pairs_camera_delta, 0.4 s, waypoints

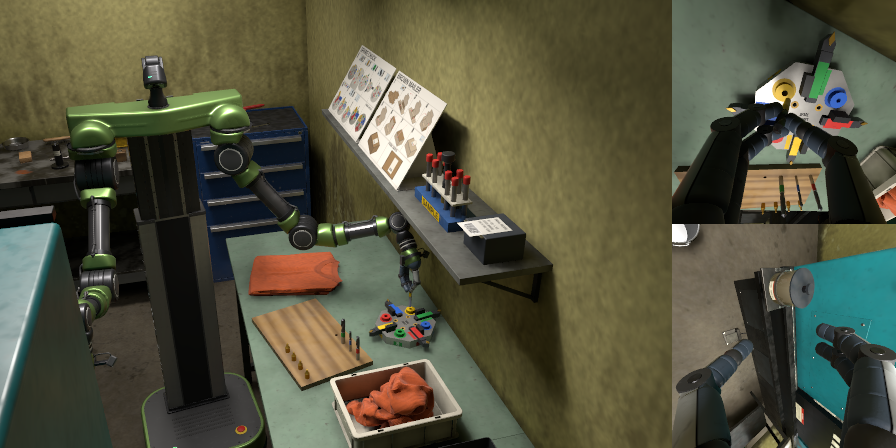R -617 466 1598, 19 95 -24, 19 -28 -94, 70, tips 0 -44 146, 12 43 147, -12 43 147. L 263 229 2305, 1 94 34, 50 29 -82, 0, tips 0 8 144, 12 -10 147, -12 0 143. Base. Camera 1386, -1 -89 -46

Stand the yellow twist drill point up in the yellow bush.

R: position x=+0 y=+0 z=+0 grip=+1 thumb thumb_x=+0 thumb_y=-1 thumb_z=+0 index index_x=+0 index_y=+1 index_z=+0 middle middle_x=+0 middle_y=+1 middle_z=+0 | L: position x=+1 y=+9 z=+5 rotation rx=-0.5 ry=+0.2 rz=-0.4 thumb thumb_x=+0 thumb_y=-10 thumb_z=-4 index index_x=+0 index_y=+17 index_z=-8 middle middle_x=+0 middle_y=+4 middle_z=-2 | base forward=+0 left=+0 turn_left=+0.0
